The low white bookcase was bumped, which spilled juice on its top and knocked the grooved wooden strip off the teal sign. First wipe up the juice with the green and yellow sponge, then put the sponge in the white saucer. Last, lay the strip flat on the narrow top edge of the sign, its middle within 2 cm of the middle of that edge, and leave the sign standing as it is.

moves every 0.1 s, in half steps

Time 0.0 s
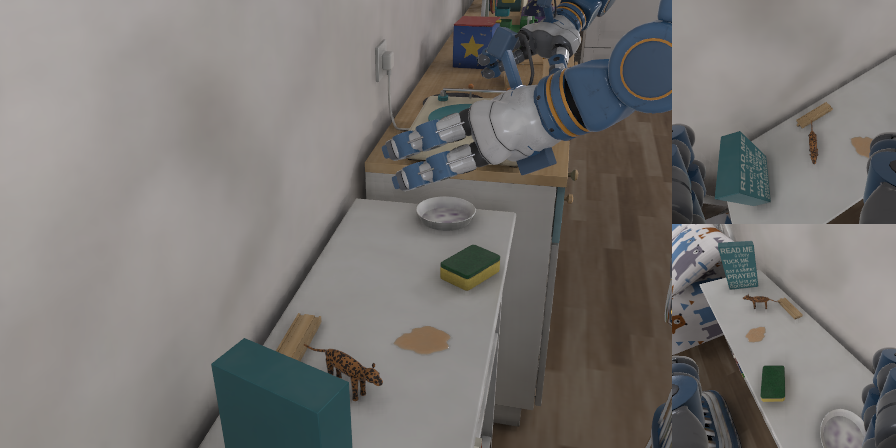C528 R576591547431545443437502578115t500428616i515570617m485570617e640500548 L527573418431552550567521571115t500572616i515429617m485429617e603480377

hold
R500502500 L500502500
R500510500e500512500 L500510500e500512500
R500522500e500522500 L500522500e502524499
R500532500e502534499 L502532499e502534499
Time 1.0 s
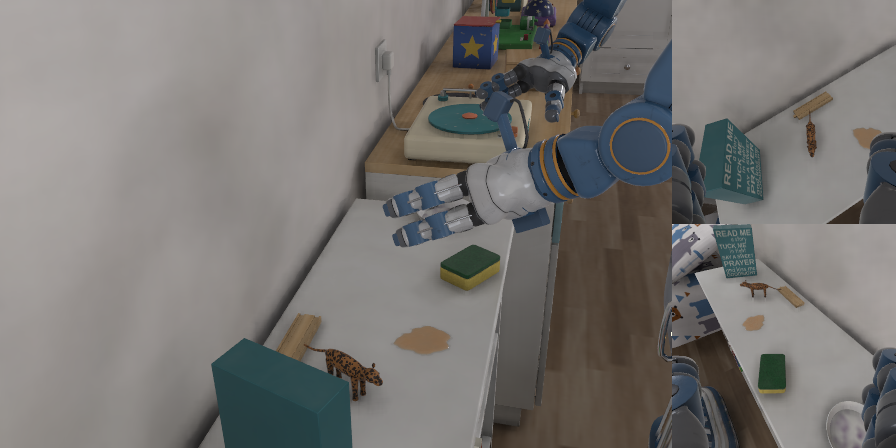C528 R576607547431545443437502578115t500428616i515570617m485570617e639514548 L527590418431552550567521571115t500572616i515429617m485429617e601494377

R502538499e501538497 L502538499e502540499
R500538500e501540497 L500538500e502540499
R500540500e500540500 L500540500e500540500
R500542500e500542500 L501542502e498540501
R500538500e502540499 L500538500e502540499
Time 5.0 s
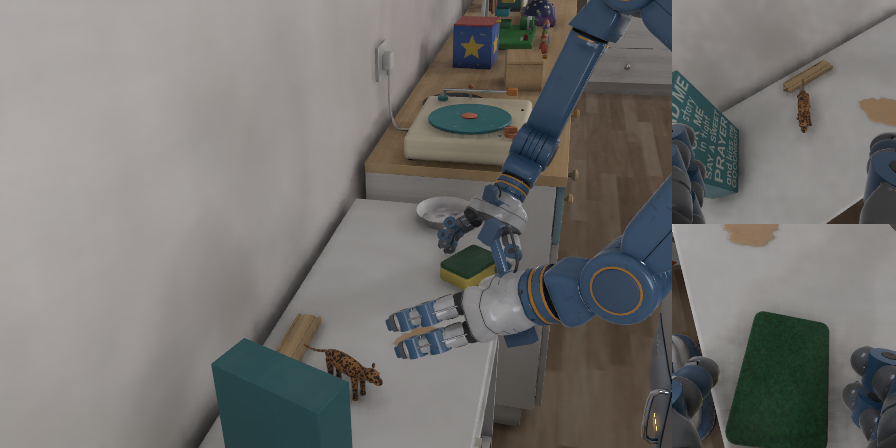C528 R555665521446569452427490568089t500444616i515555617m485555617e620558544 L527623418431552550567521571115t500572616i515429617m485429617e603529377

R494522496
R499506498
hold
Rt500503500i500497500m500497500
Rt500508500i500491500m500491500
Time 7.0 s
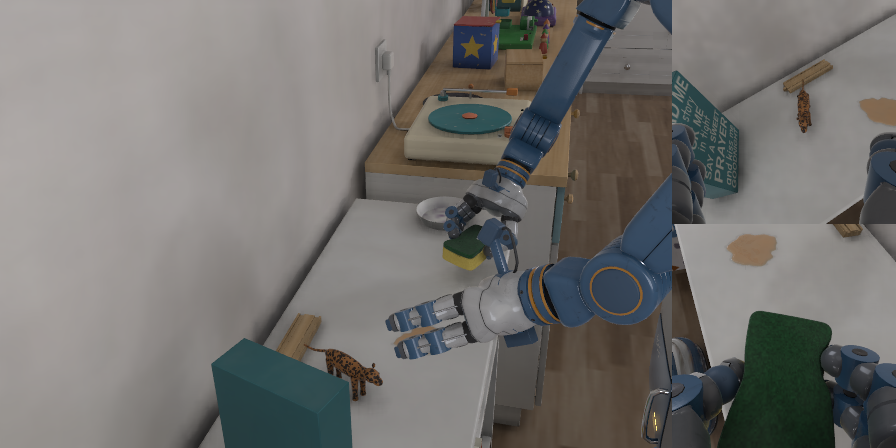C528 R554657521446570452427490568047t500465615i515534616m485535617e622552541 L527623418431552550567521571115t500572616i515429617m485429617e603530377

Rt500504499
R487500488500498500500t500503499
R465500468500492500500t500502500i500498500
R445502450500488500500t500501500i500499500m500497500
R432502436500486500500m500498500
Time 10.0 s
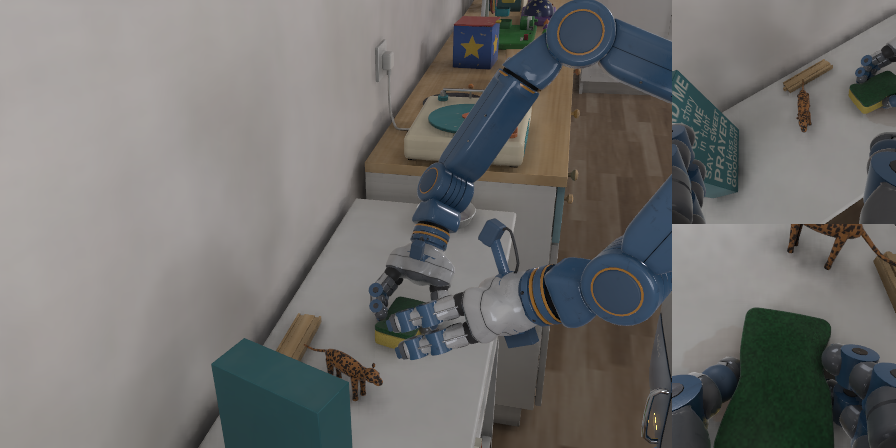C528 R520668482464570438410490542049t500463616i516535618m485536618e590571520 L527623418431552550567521571115t500572616i515429617m485429617e603529377

R486500509
R496500501
hold
hold
R502476506500502500500
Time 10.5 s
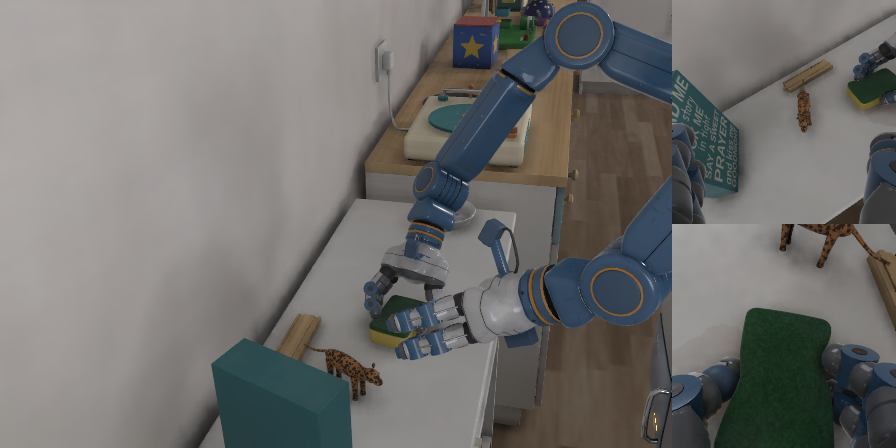C528 R519667483464570438410490542049t500463616i516535618m485536618e589571520 L527623418431552550567521571115t500572616i515429617m485429617e603529377

R506450517500506500500
R518446544500514500500
R529454573500522500500e547452530
R532468588500526500500e550460537
R534478592500526500500e549470540
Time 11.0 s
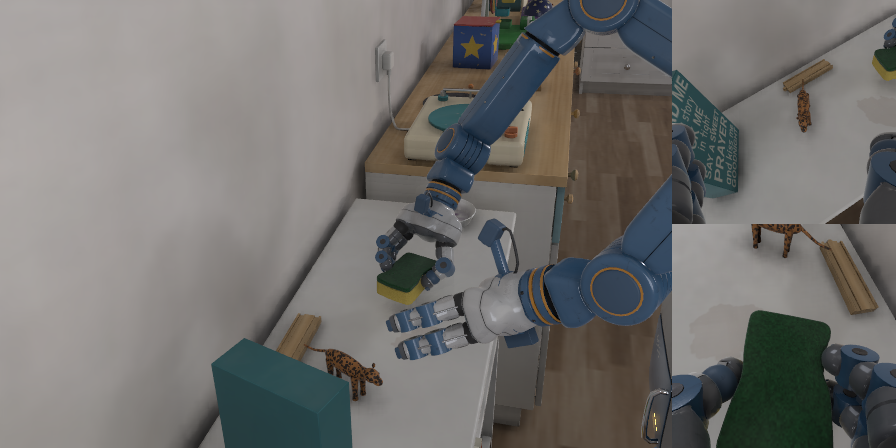C528 R524656498454570445418490556049t500463616i515535618m484536618e600560526 L527623418431552550567521571115t500572616i515429617m485429617e603530377

R535486596500526500500e547478540
R537490595500526500500e545482537
R536492593500526500500e544484533
R534492594500526500500e541488530
R535494596500526500500e540490528
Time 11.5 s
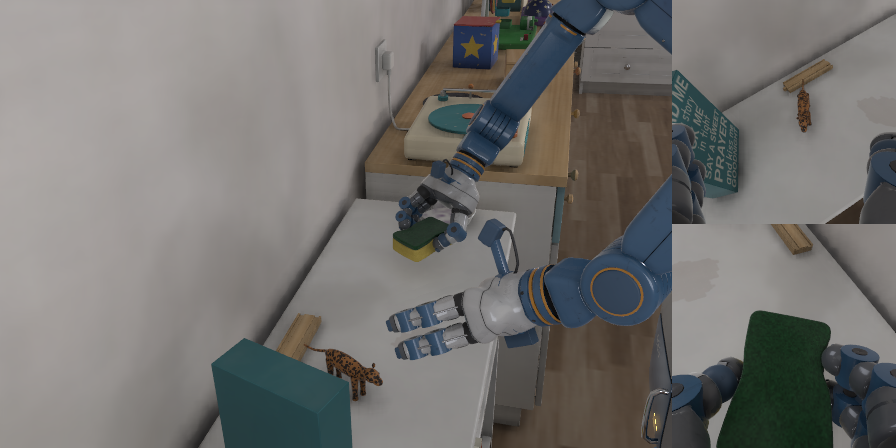C528 R534653527441570459436490576049t500463616i515535618m484536618e612555536 L527623418431552551568521571115t500572616i515429617m485429617e603530377

R535496596500526500500e537494525
R535498596500526500500e534496524
R535498596500528500500e532498522
R534500594500528500500
R536502593500526500500 L500500500
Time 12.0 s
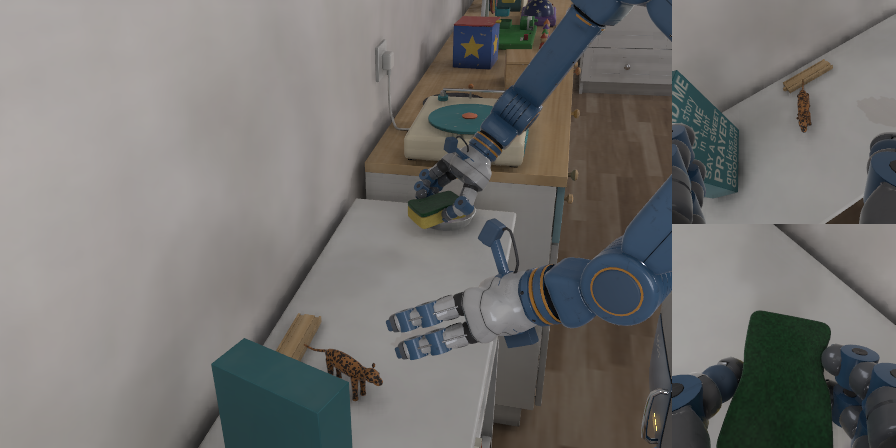C528 R544653553432570476458490590049t500463616i515535618m484536618e621554542 L527623418431552551567521571115t500572616i515429617m485429617e603530377

R537506595500526500500
R534510592500528500500
R528512577500524500500
R522512560502518499500
R512506532
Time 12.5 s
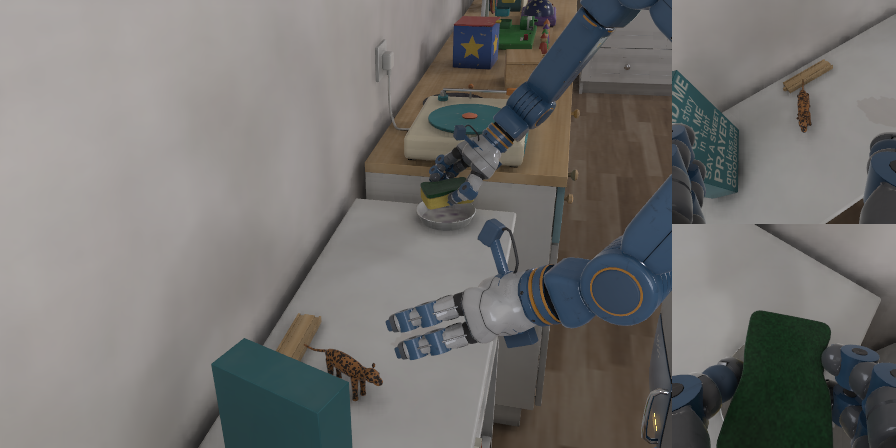C528 R552656574429570490477490597049t500463616i515535618m484536618e626557547 L527623418431552550567521571115t500572616i515429617m485429617e603530377

R503502509
hold
hold
R498516501
R496534501
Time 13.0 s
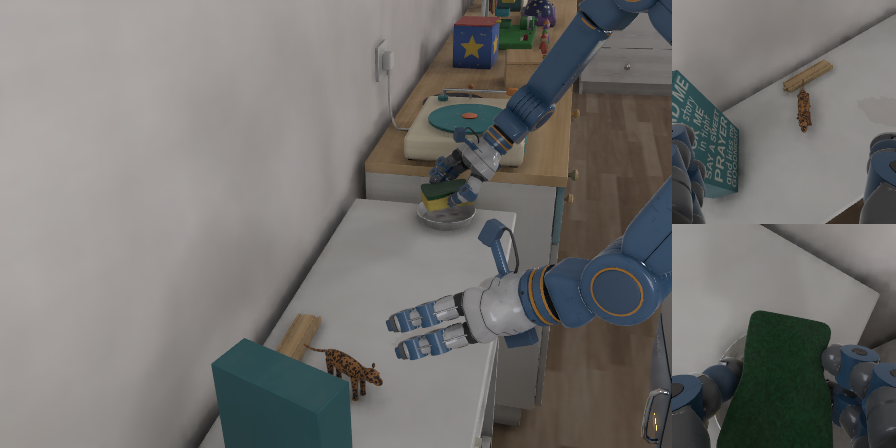C528 R551657574429570491477490597049t500463616i515535618m484536618e626558548 L527623418431552551567521571115t500572616i515429617m485429617e603530377

R496540501
R500532500i500499500
R502516499t500499500i500502500m500501500
Rt500493500i500508500m500507500
R500502500t500489500i500511500m500511500
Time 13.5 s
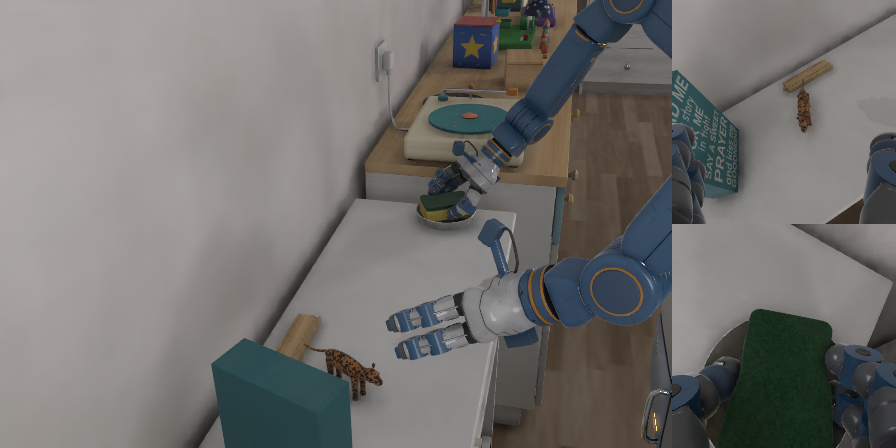C528 R551664574429570490477490597054t500461616i515537618m484538618e624563551 L527623418431552550567521571115t500572616i515429617m485429617e603530377

Rt500489499i500511499m500510499
Rt500491499i500509499
Rt500496500i500504500m500504500
Rt500498500i500501500m500502500
Rm500502500
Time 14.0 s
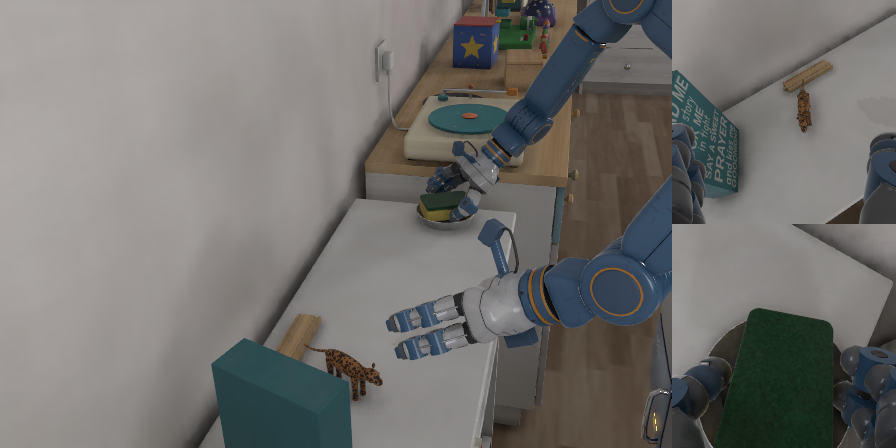C528 R551664574429570490477490597072t500452616i515548617m485546617e624563551 L527623418431552550567521571115t500572616i515429617m485429617e603530377

Rm500502500
hold
Rm500503500
hold
hold
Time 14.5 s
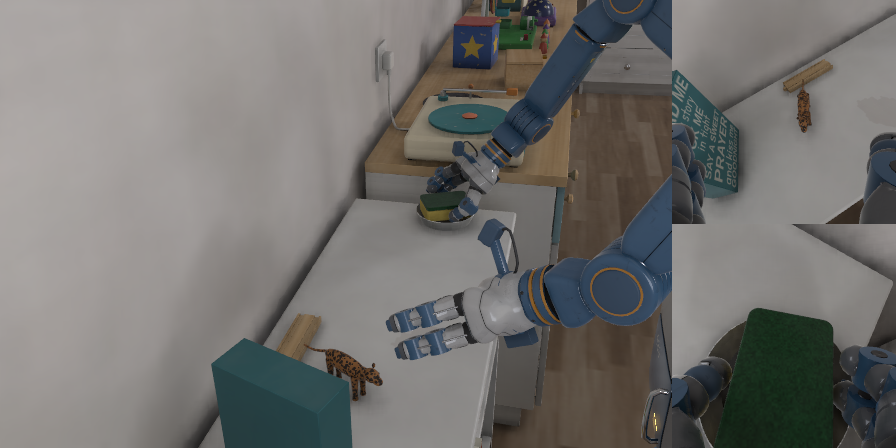C528 R551664574429570490477490597072t500452616i515547617m485546617e624563551 L527623418431552550567521571115t500572616i515429617m485429617e603530377

R504472500
R508446499t500502500i500497500m499498501
R496432482500494504500t500505500i500495500m500495500
R477434461498488507500m500495500
R457448441499484509500t500505500i500495500m500495500
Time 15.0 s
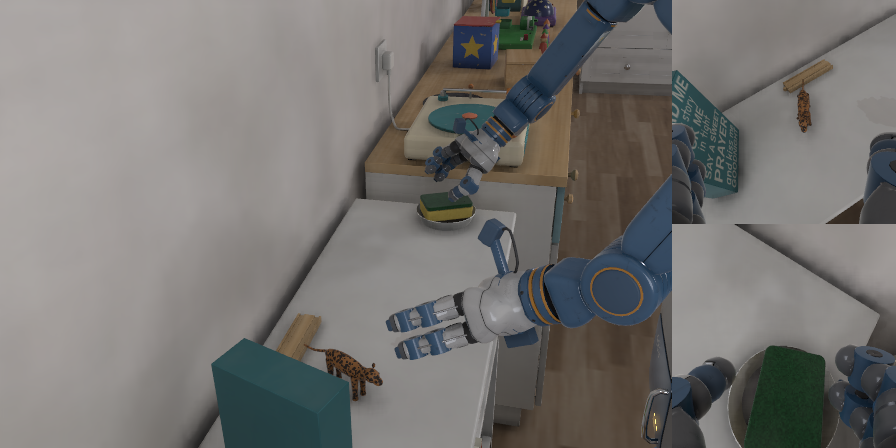C528 R548650569427567486472490595066t500455616i515544617m485544617e627554546 L527623418431552550567521571115t500572616i515429617m485429617e603530377

R442464423500480511500t500501500i500499500m500499500
R435478417500478511500t500504500i500497500m500497500
R434488413500476511500t500501500i500499500m500499500e465508485
R432492412498476511500t500503500i500497500m500497500
R433494412498478511500t500501500i500499500m500498500
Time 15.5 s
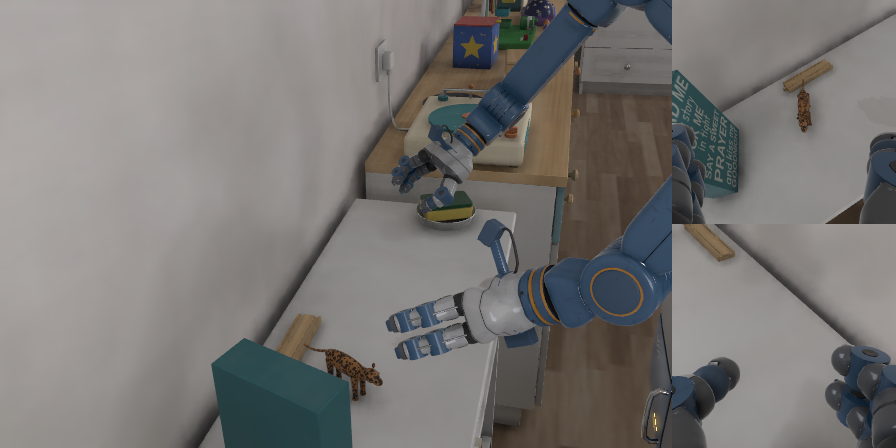C528 R530645545426559469453487587061t500458616i515541618m485542618e620555542 L527623418431552550567521571115t500572616i515429617m485429617e603530377

R434496413498478511500
R435500415496478512500
R434502413496478512500
R434502413496478512500
R433504412495478510500
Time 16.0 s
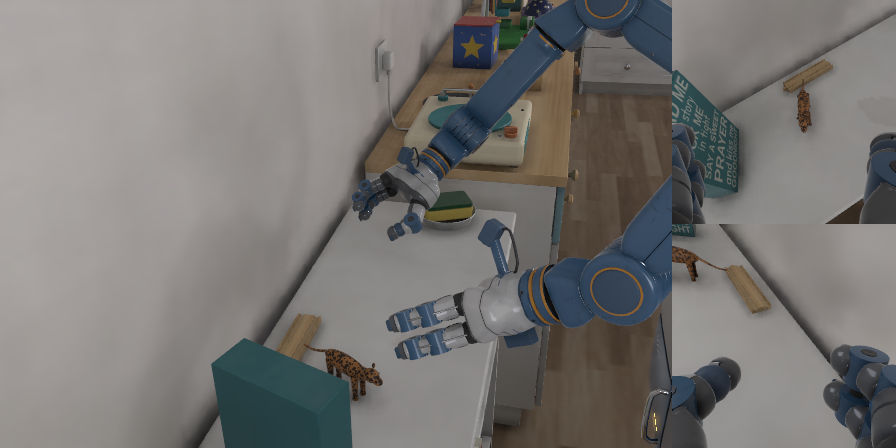C528 R512645521428550452437484576060t500458616i515541618m485541618e608563539 L527623418431552550567521571115t500572616i515429617m485429617e603530377

R434506413495478510500
R435510415495478510500
R434512413493478511500
R434518413493478511500
R436524419495480510500e443572450
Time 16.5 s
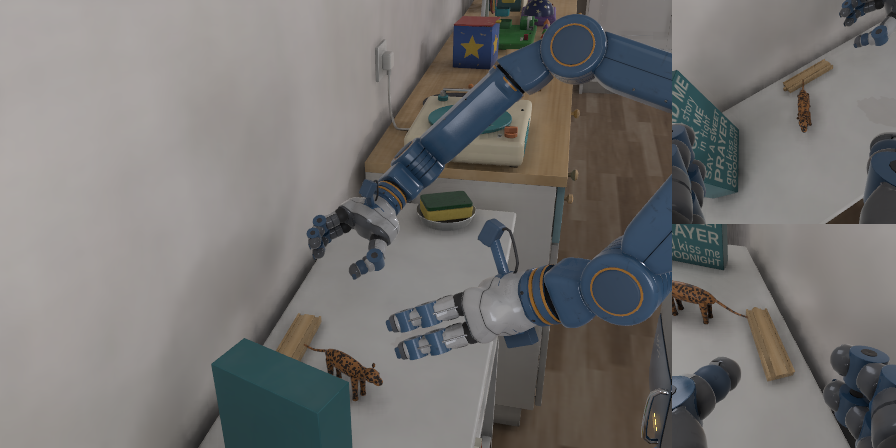C528 R494650497436540434424481562060t500458616i515541618m485541618e592579530 L527623418431552550567521571115t500572616i515429617m485429617e603530377

R447526432495482508500e450574450
R460526449495486508500e461570457
R479516472498492505500e481542477
R493504492
hold
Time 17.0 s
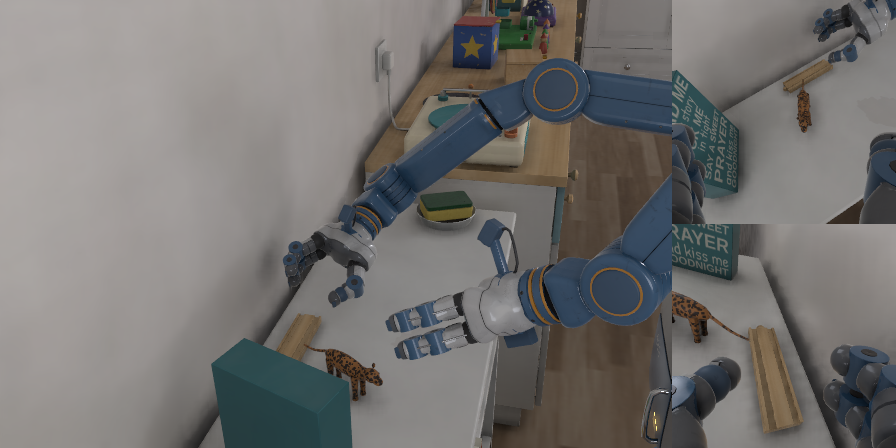C528 R487654488441536428419479555060t500458616i515541618m485541618e584593521 L527623418431552550567521571115t500572616i515429617m485429617e603529377

hold
R492516490
R484532480
R477544472
R474548471
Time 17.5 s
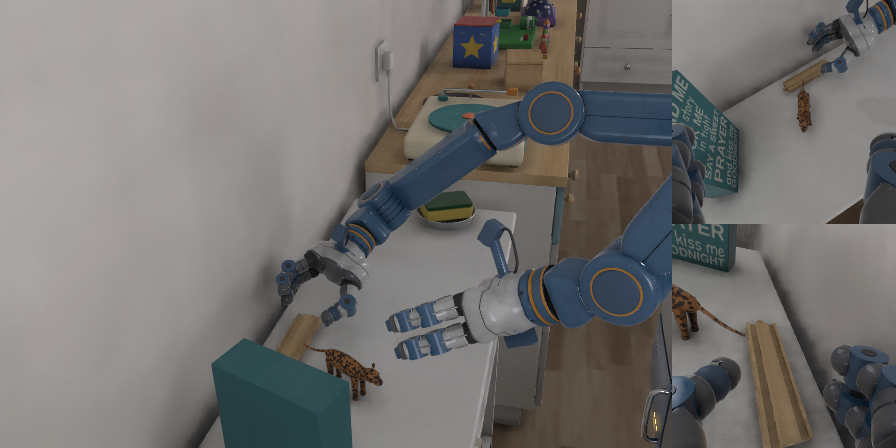C528 R483662483441536428419479555060t500458616i515541618m485540618e581600517 L527623418431552550567521571115t500572616i515429617m485429617e603529377

R482542479
R490532489
R493524494
R496522495
hold
